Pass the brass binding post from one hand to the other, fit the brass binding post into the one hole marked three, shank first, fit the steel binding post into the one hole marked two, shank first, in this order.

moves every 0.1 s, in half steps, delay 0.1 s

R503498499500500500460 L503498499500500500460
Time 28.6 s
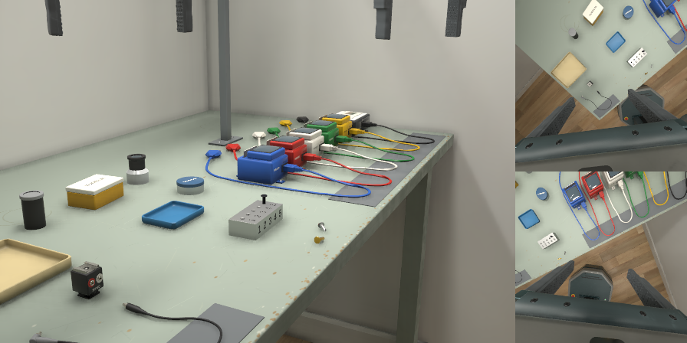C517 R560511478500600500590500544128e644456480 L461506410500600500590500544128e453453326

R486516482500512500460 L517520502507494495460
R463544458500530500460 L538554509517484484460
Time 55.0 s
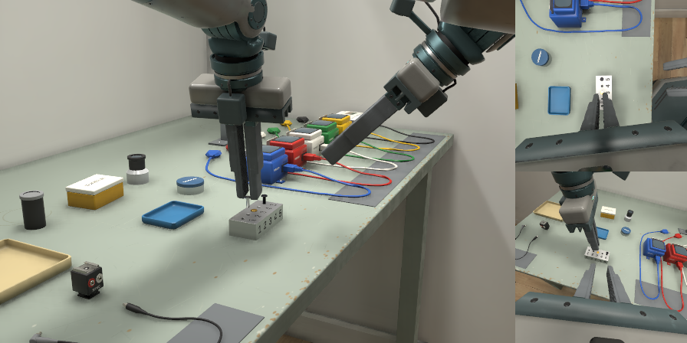C517 R522550446433571523533500594028e630477481 L494566449507597523595501468009e453476360

L503510499
L503508499
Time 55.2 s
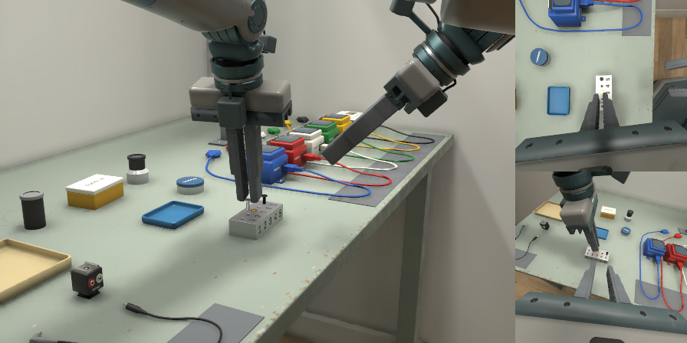C517 R522550446433571523533500594028e630477481 L494567449507597523595501468009e453477361

L503506499
L503506499
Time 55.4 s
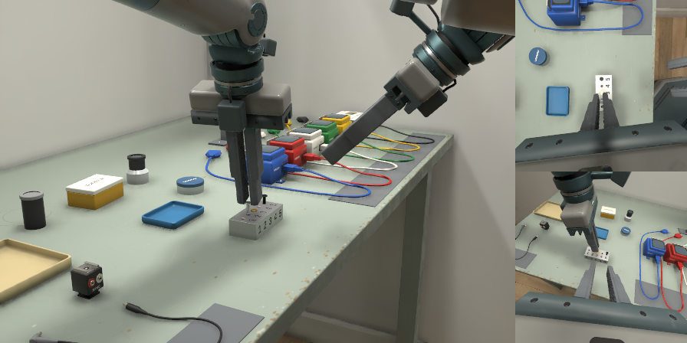C517 R522550446433571523533500594028e630477481 L494568449507597523595501468009e453477361

L503506499
L503506499
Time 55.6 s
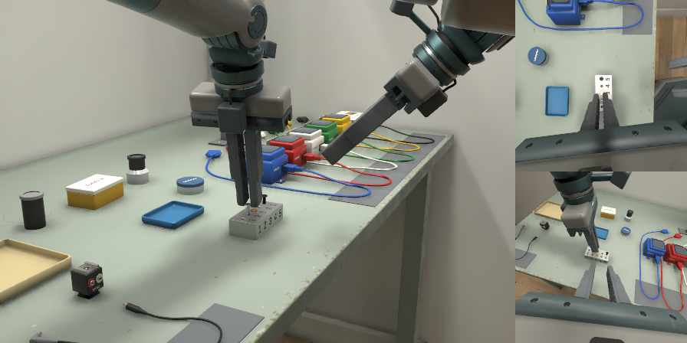C517 R522550446433571523533500594028e630477481 L494569449507597523595501468009e453478361

L503506499
L503508499e503500508
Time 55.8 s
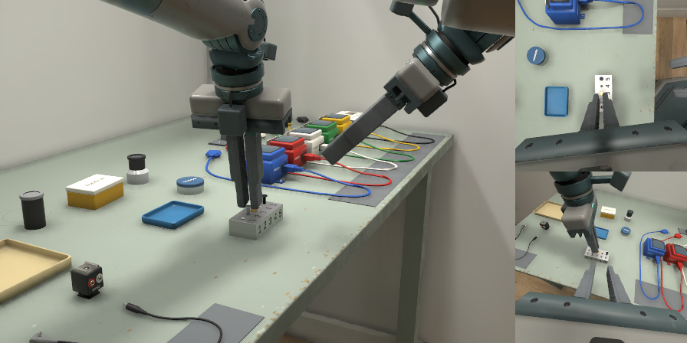C517 R522550446433571523533500594028e630477481 L494569449507597523595501468009e453478361

L503508499
L503508499
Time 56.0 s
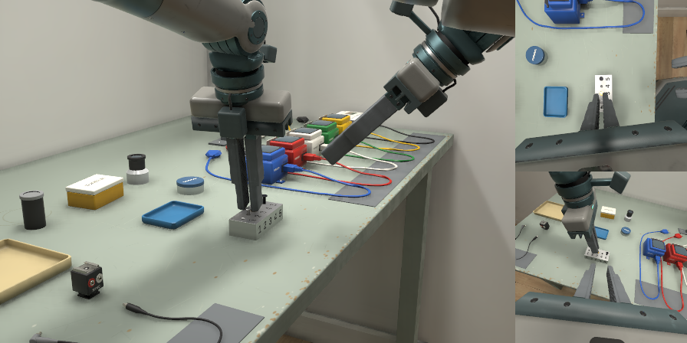C517 R522549446433571523533500594028e630477481 L494570449507597523595501468009e453478361

hold
hold
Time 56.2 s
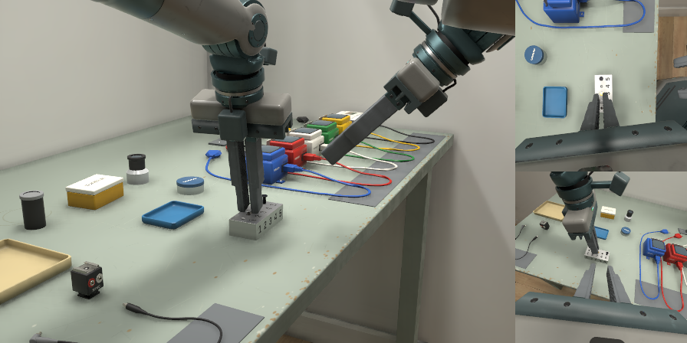C517 R522550446433571523533500594028e630477481 L494571449507597523595501468009e453478362

hold
hold
L501498498500500500510
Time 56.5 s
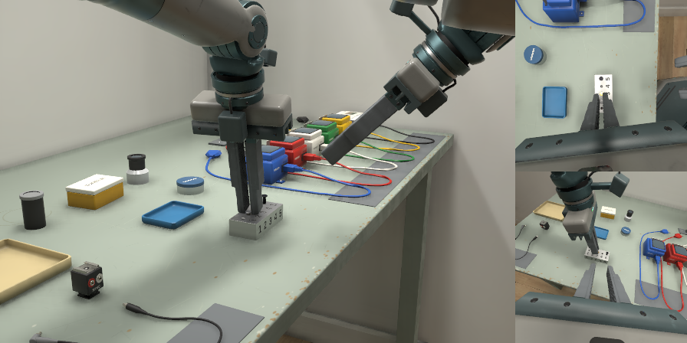C517 R522550446433571523533500594028e630477481 L494571449507597523595501468009e453478362

L501498498500500500505
hold
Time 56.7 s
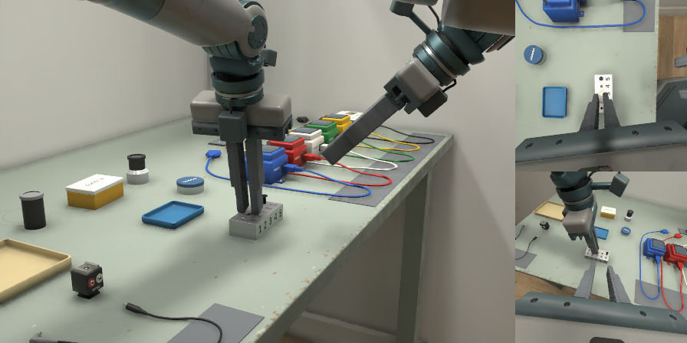C517 R522550446433571523533500594028e630477481 L494571449507597523595501468015e453478361

hold
L501484498
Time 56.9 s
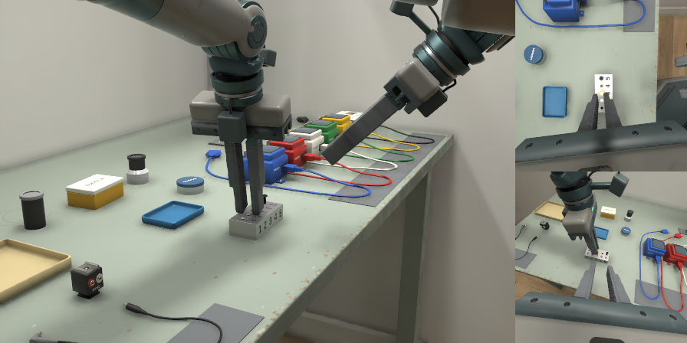C517 R522550446433571523533500594028e630477481 L494571449507597523595501468014e453478361

L501458494
L498430486500500500512
